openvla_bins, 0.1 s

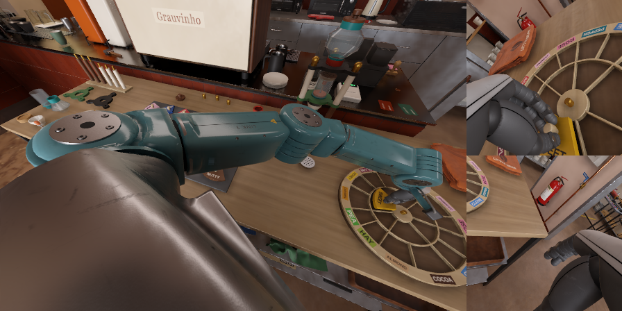R 490 414 81, 0 62 78, 95 -25 20, 96, tips 15 -12 123, 21 106 124, 4 106 125. L 498 139 490, 1 62 78, -97 19 -14, 8, tips 15 -35 124, 24 -59 125, 7 -57 125. Base. Head 52 52. Camera 523, 0 -62 -78

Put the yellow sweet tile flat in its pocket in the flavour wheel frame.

128 128 128 128 128 128 255 128 128 128 128 128 128 128 128 128 128 129 130 128 128 128 0 128 128 128 128 128 128 128 128 128 128 128 128 128 128
